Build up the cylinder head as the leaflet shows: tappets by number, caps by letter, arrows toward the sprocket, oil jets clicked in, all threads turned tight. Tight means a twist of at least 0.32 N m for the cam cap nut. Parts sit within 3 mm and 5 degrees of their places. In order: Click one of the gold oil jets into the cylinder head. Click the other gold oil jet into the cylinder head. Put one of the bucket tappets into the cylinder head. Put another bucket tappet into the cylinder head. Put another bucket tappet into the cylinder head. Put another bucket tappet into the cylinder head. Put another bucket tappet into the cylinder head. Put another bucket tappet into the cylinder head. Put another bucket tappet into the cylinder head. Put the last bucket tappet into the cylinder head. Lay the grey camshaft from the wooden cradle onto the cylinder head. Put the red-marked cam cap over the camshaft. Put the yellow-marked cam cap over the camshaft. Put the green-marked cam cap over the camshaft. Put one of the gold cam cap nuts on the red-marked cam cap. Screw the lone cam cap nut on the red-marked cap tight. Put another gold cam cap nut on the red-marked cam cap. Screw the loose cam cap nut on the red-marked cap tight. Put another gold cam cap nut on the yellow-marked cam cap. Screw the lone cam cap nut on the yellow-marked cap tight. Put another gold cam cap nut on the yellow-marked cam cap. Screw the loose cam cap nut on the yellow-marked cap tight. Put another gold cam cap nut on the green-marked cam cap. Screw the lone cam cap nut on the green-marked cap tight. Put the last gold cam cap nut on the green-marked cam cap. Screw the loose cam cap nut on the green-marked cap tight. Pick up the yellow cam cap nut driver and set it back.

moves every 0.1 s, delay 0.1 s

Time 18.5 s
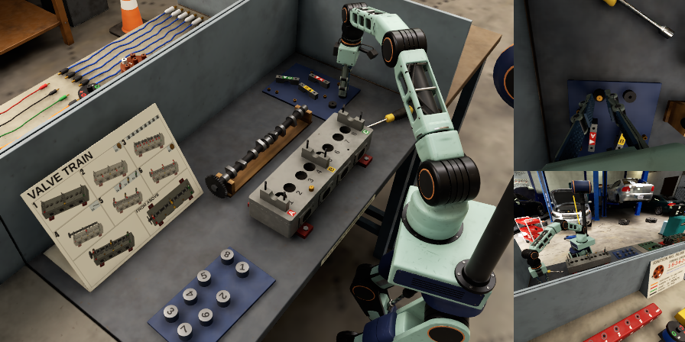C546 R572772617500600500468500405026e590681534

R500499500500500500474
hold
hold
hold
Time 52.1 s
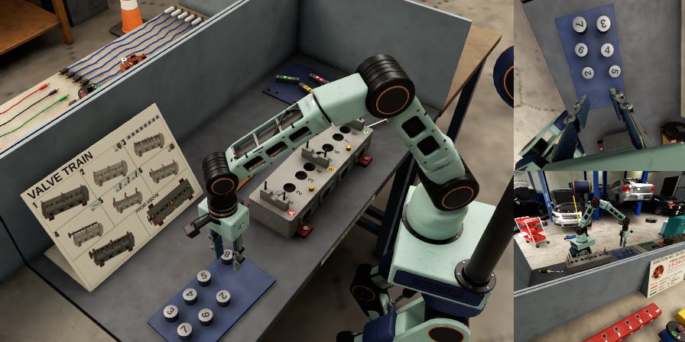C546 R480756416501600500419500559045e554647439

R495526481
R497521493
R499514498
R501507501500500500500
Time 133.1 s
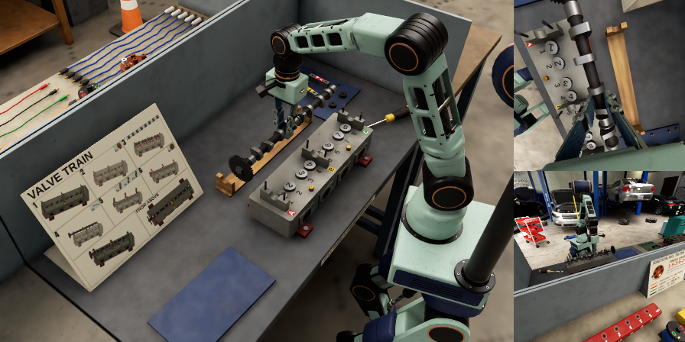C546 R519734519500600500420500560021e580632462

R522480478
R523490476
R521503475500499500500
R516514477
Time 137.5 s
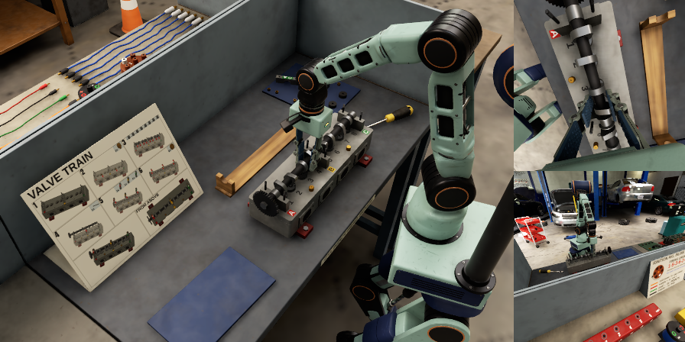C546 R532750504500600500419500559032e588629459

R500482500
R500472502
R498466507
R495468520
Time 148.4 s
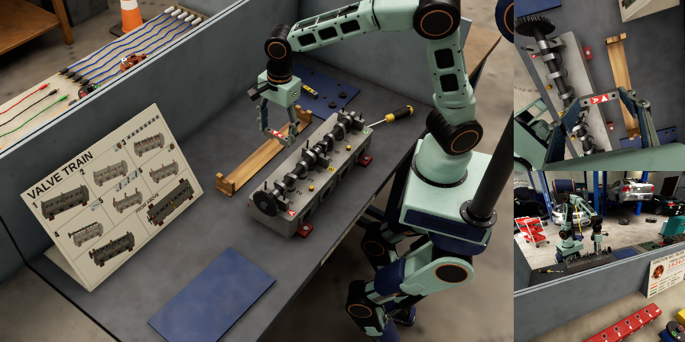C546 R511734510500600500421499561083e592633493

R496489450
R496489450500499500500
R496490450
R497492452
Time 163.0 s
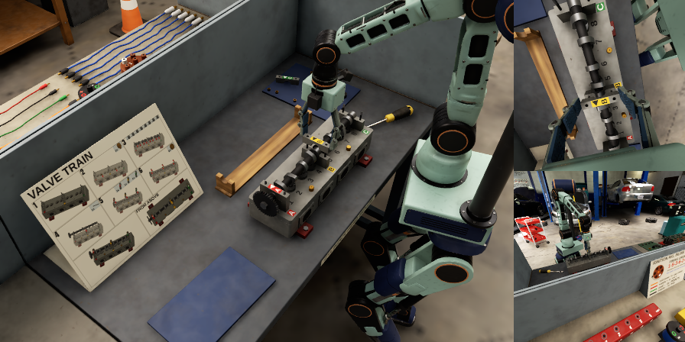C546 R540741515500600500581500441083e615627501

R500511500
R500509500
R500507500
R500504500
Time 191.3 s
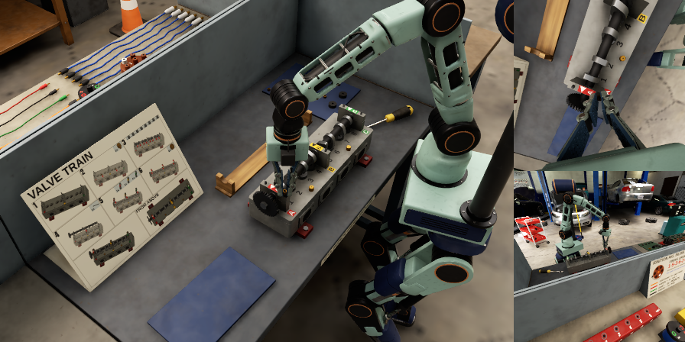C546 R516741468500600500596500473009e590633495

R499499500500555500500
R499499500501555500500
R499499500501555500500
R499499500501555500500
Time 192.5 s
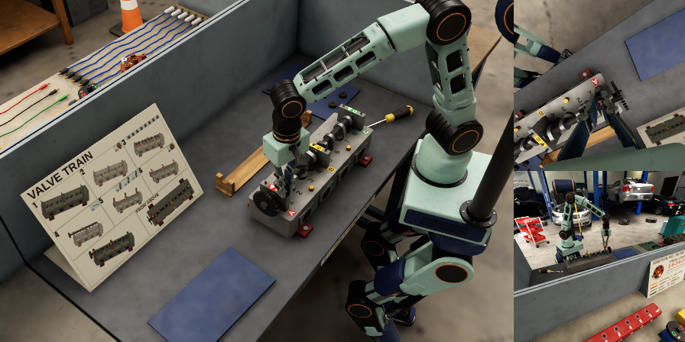C546 R516741468500600500410500456009e592633488

R499499501501554501500
R499499501501554500500
R499499501501554500500
R500499500501550501510
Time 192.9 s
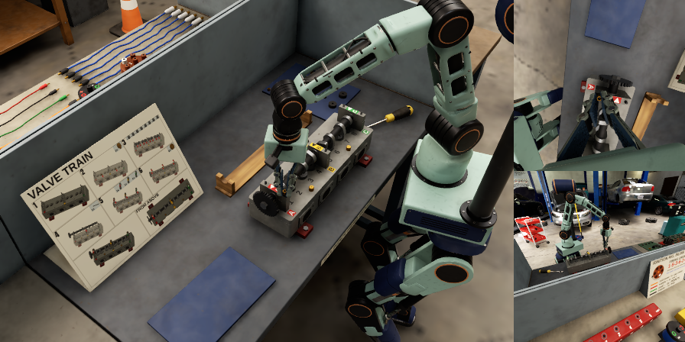C546 R516741468501600500407501537009e592634486

R500499500500521501507
R500499501500487500500
R500501501500463500500
R500501500500450500500
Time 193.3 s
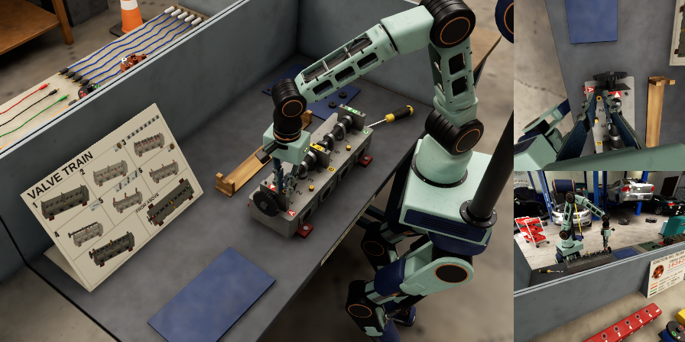C546 R515741468500600500405500531016e593633487

R500500500500445500500
R500500500499446499500
R500500500499446499500
R500500500499445500500
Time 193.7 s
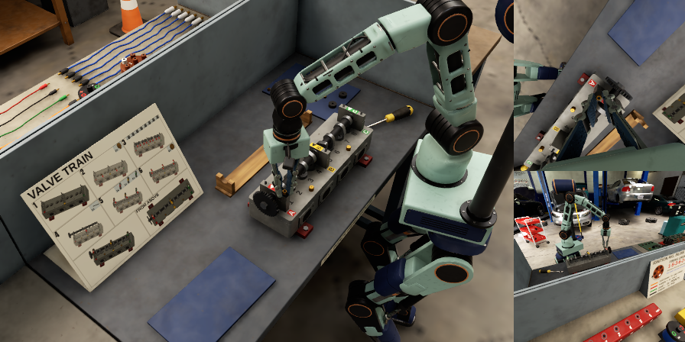C546 R515741468500600500413500451016e591633489

R501500500499445500500
R501500500500445500500e500500501
R500500500500445500500
R500500499499445500500
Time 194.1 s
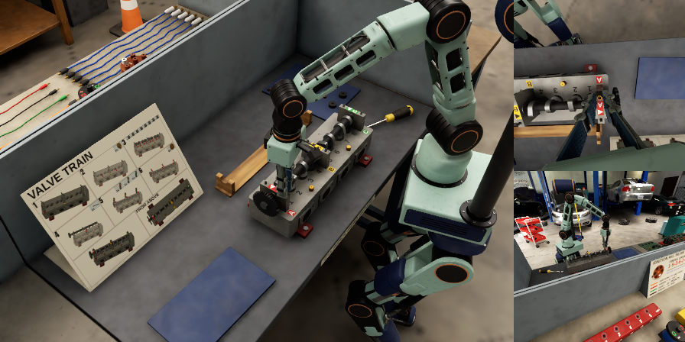C546 R516741468500600500479500402016e591633490

R500500500499445500500
R500500500499445500500
R500500500500446500500
R500500500500445500500
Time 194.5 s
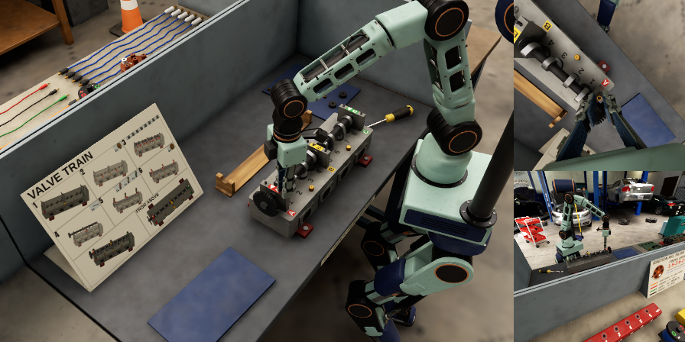C546 R515741468500600500559500419016e591633493

R500500500499445500500
R500500500499445500500
R500500500500446500500
R500500500500445500500
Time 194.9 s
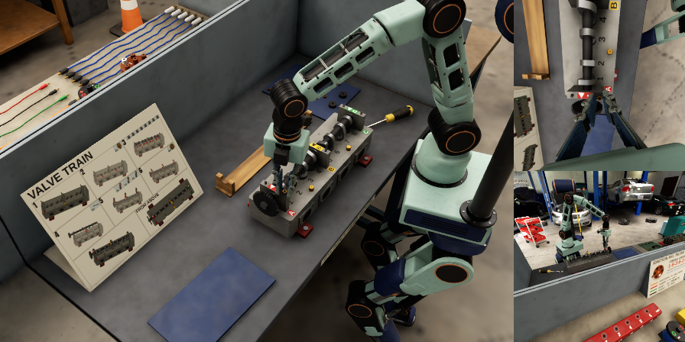C546 R516741468500600500600500500016e590633495

R500500500499445500500
R500500500499446500500
R500500500500446500500
R500500500500445500500
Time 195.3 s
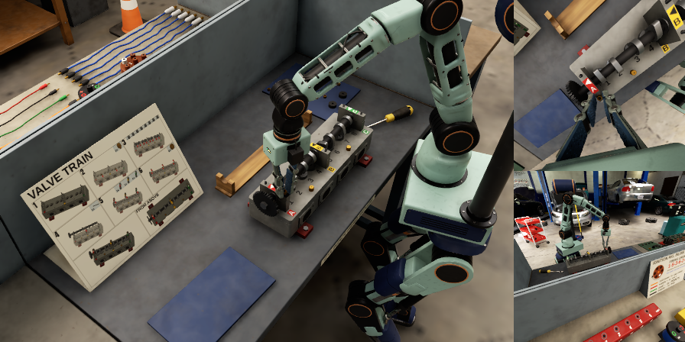C546 R516741468500600500575500566016e589634498

R500500500499445500500
R500500500499449500500
R500500500499468500500
R500500500500489500500
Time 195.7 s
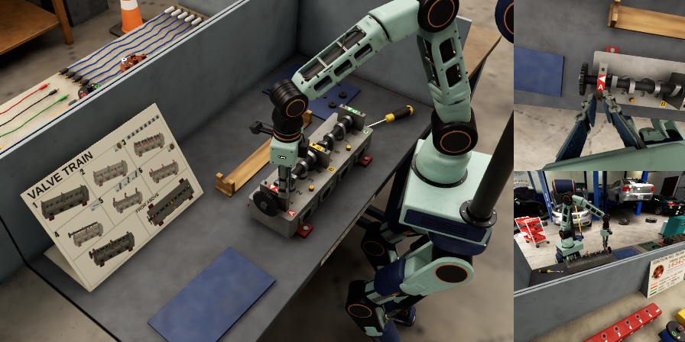C546 R516741468500600500514500599016e588634501

hold
R500500499500500500484
hold
hold
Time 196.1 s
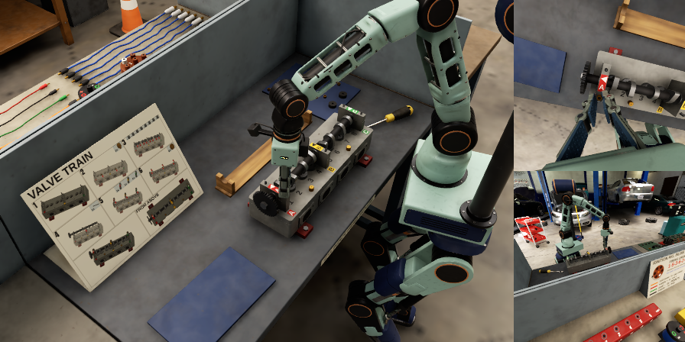C546 R516741468500600500514500599010e588634501

R500501500
hold
hold
R500501500500524500500
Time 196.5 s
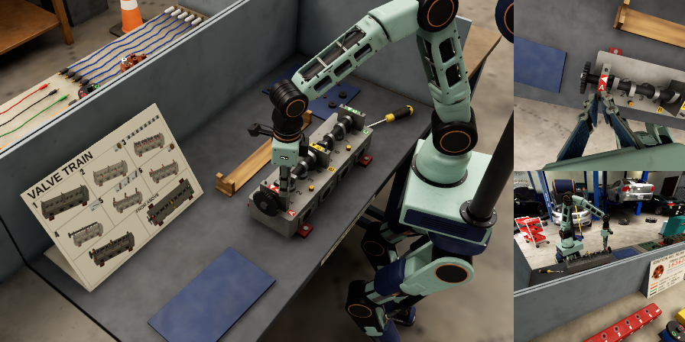C546 R516741468500600500514500599009e588634501

R500501500500547500500
R500501500501555500500
R500501500501554500500
R500501500501554500500
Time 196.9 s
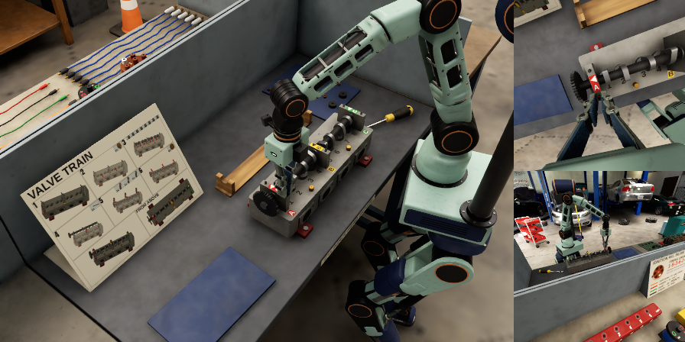C546 R516741468500600500579501562009e589634498

R500501500501555499500
R500500500501555499500
R500500500501554500500
R500500500501555500500
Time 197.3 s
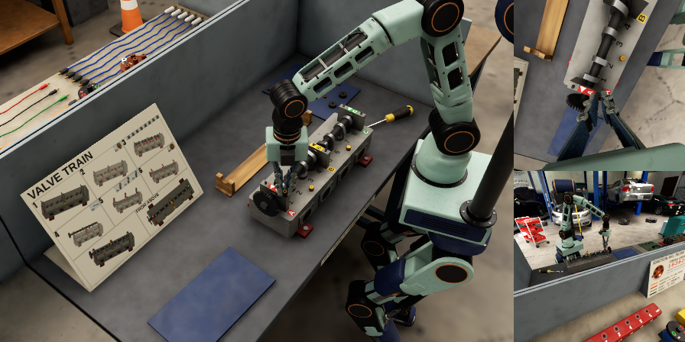C546 R516741468500600500599500483009e590633496

R499500500501555500500
R499500500501554500500
R499500500500555500500
R499500500500554500500
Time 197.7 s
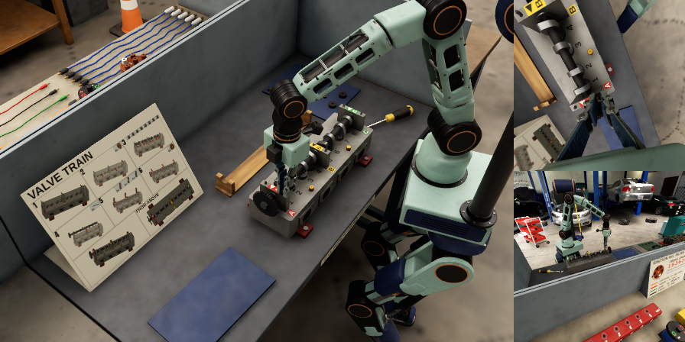C546 R516741468500600500553500415009e590633493

R499500500501555500500
R499500500501555500500
R499500500501555501500
R499500500501554501500
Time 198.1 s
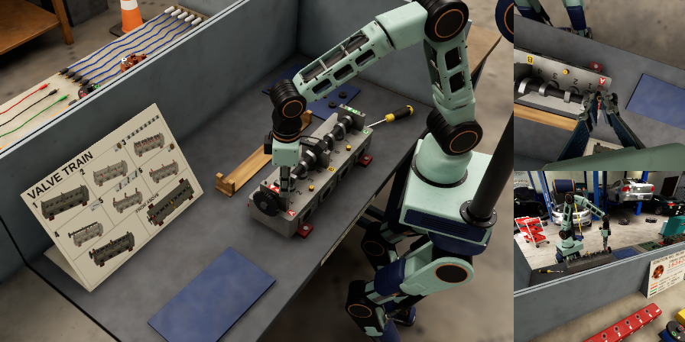C546 R516741468500600500472500404009e591633491

R499500500501554500500
R499500500501555500500
R499500500501555500500
R499500500501554501500e503499491
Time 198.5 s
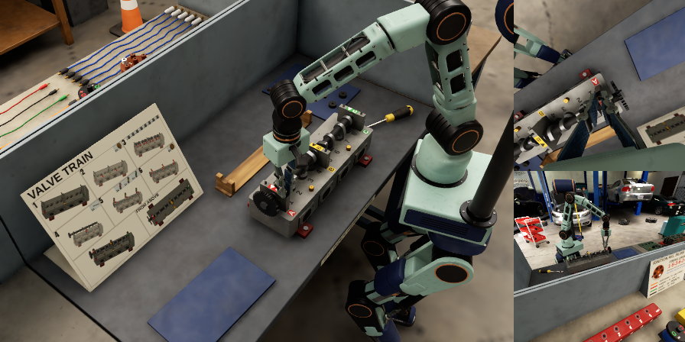C546 R516741468501600500410501456009e591633489

R499500500501554501500
R499500500501554500500
R499500500501555500500
R500500500501555500500
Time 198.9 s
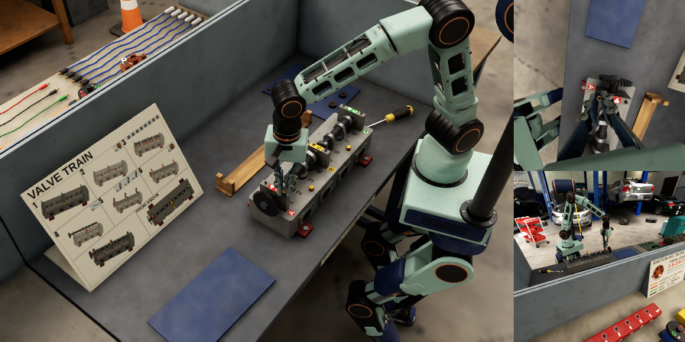C546 R516741468501600500407501538009e592633485

R500500500501548501510
R500500500500519501507
R500500500500487500500
R500500501500463500500
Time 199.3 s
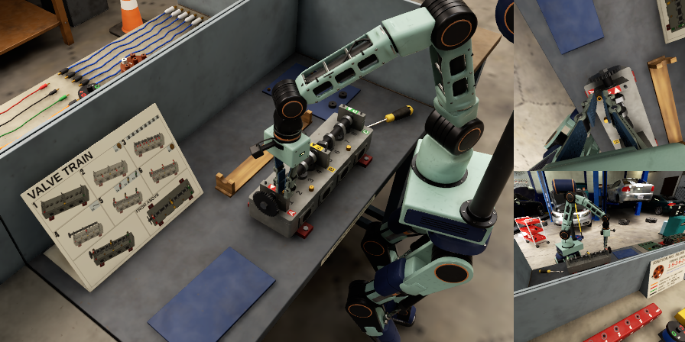C546 R515741468500600500419500558016e593633485

R500500500500450500500
R500500500499446500500
R500500500499446500500
R500500500500445500500
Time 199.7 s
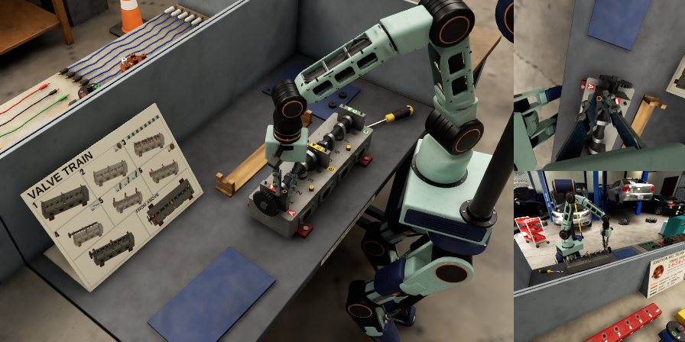C546 R515741468500600500402500480016e592633487

R500500500500445500500
R500500500499445500500
R500500500499446499500
R500500500500445500500
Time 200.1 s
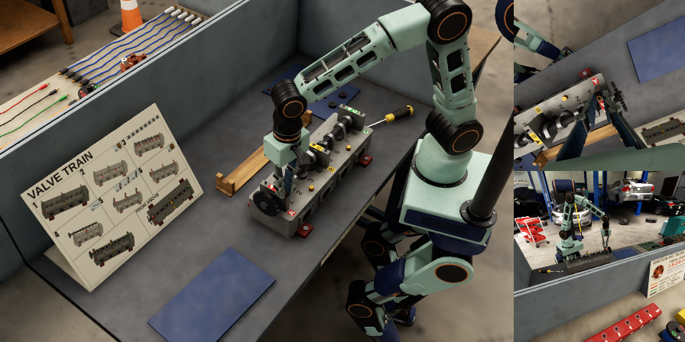C546 R516741468500600500440500420016e591633490

R500500500500445500500
R500500500499445500500
R500500500499445500500
R500500500500446500500
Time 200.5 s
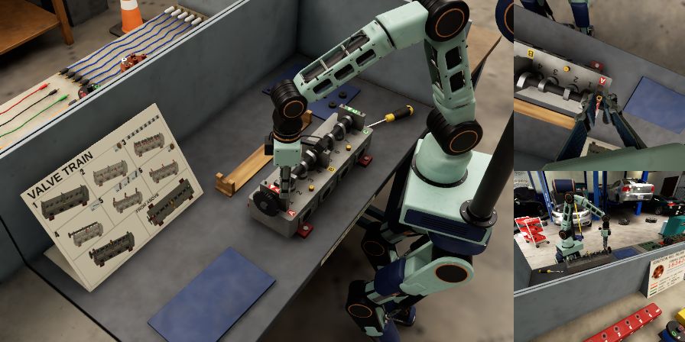C546 R515741468500600500520500402016e591633492

R500500500500445500500
R500500500499445500500
R500500500499445500500
R500500500500445500500
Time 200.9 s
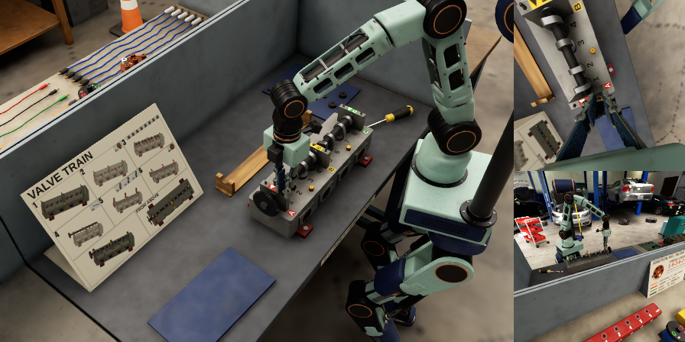C546 R515741468500600500586500449016e590633495

R500500500500445500500
R500500500499446500500e499501502
R500500500499444500500
R500500500500445500500
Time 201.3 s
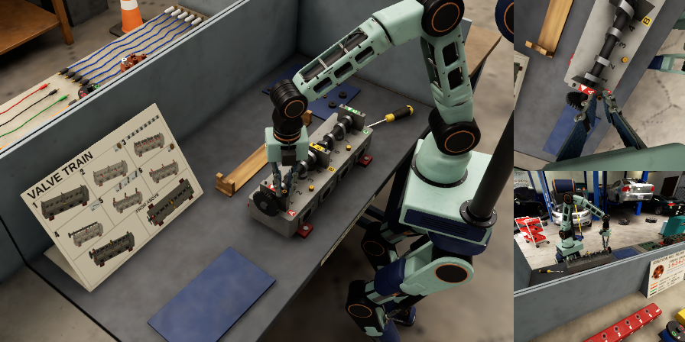C546 R515741468500600500595500530016e590634496

R500500501500445500500
R500500500499445500500
R500500500499450500500
R500500500500468500500
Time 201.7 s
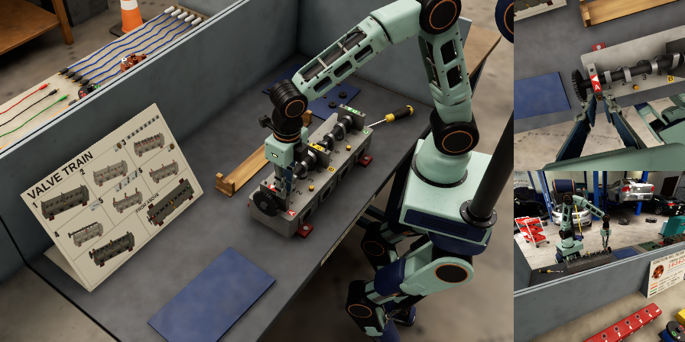C546 R515741468500600500543500590016e588634499

hold
hold
R500500500500500500484
hold
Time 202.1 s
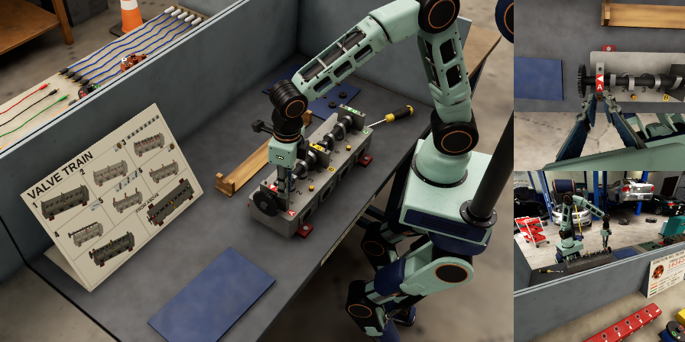C546 R515741468500600500534500594016e588634500

R500501500
hold
hold
hold
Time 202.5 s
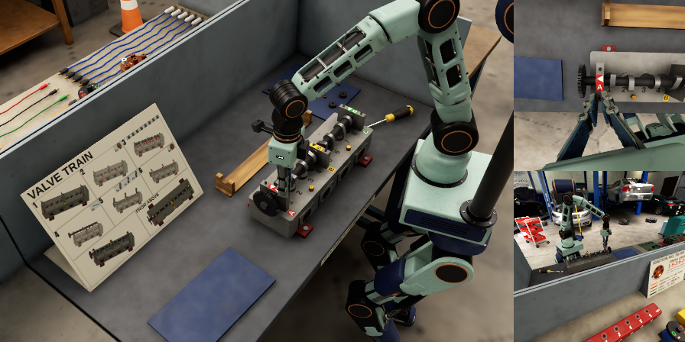C546 R515741468500600500534500594009e588634500

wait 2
R500501500500523500500
R500501500500547500500
R500501500501555500500
R500501500501556500500
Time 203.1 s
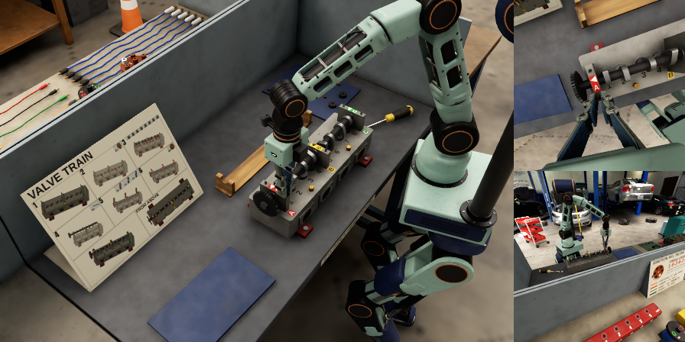C546 R516741468500600500579500561009e589634498

R500501500501554500500
R500501500501554500500
R500501500501554500500
R500501500500556500500
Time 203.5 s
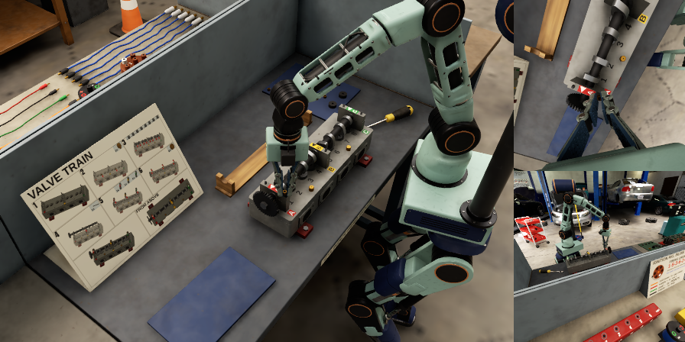C546 R516741468500600500599500483009e590633495

R499501500500555500500
R499501500501555500500
R499500500501554500500
R499500500501555500500
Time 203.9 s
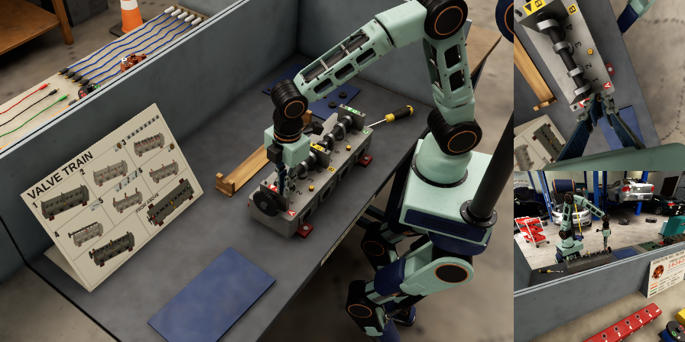C546 R516741468500600500554500416009e591633493

R499500500500556500500
R499500500500555500500
R499500500501554500500
R499500500501554500500
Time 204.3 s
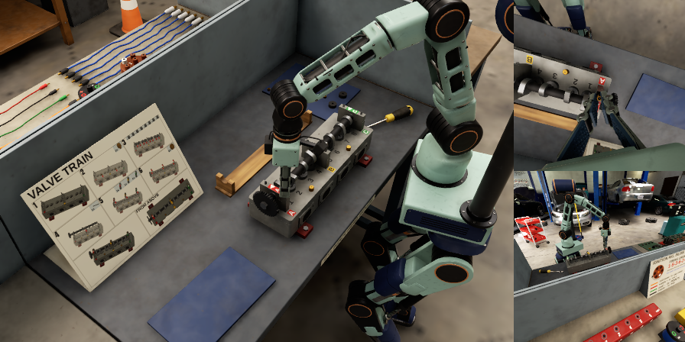C546 R516741468501600500472500404009e591633490

R499500500501554500500
R499500500501555501500
R499500500501555501500
R499500501501556500500
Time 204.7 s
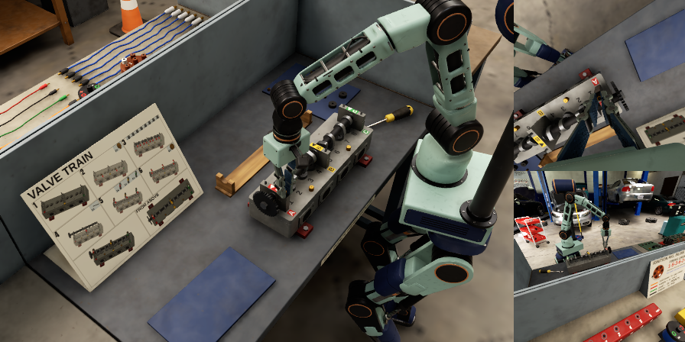C546 R516741468500600500410500455009e592633488

R499500501501555500500
R499500501501554501500
R500500501501555501500
R500500501501550500510
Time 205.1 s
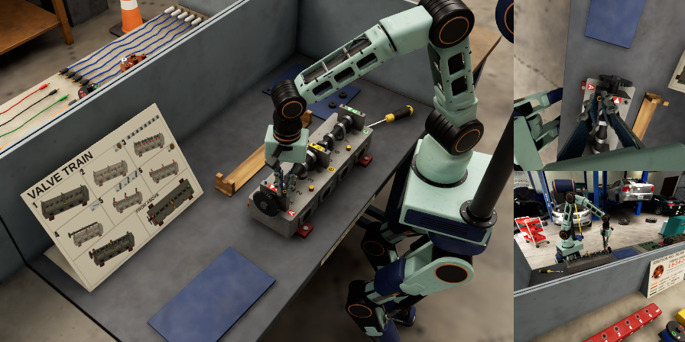C546 R516741468500600500407500537009e593633486

R500500501500520500507
R500500501500487500500
R500500500500464500500
R500500500500450500500
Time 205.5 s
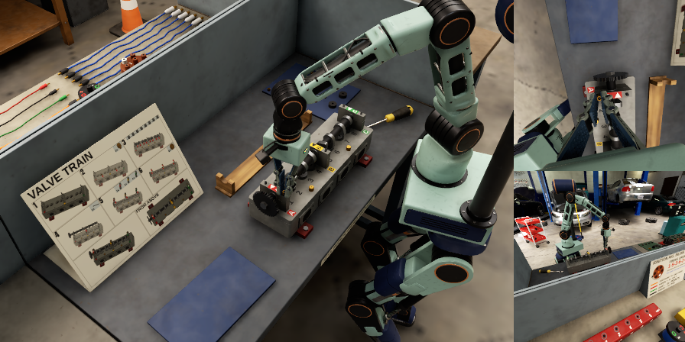C546 R516741468500600500405500531009e592633486

R500500501500445500500
R500500500499445500500
R500500499499446500500
R500500500500446500500
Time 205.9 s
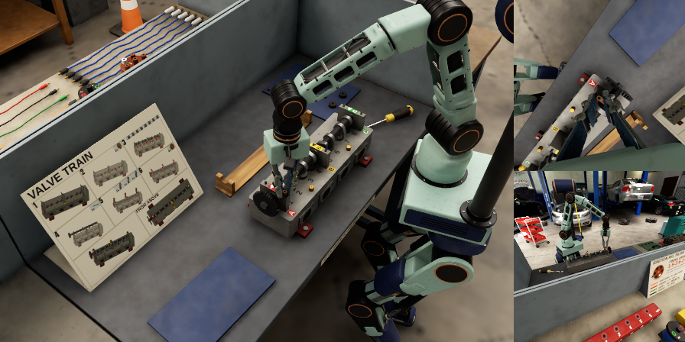C546 R515741468500600500413500450016e592633489

R500500500500446500500
R500500500499445500500
R500500500499446500500
R500500500500445500500e499500501
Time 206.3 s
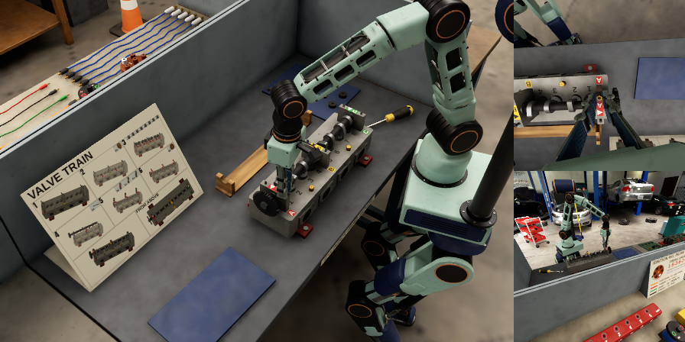C546 R515741468500600500478500402016e591633491

R500500500500444500500
R500500499499445499500
R500500500499446499500
R500500500499445500500
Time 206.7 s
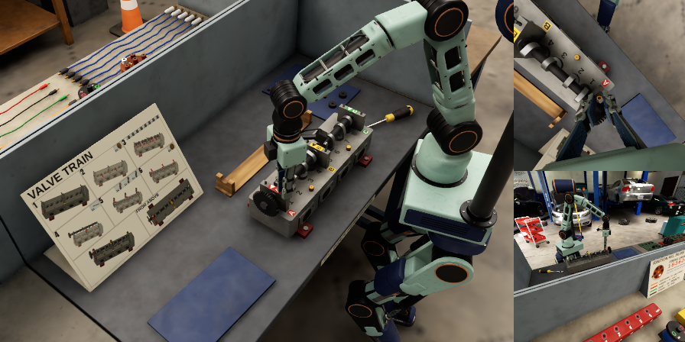C546 R515741468500600500558500418016e590633493

R500500500500444501500
R500500501500445500500
R500500500499446500500
R500500500499445500500
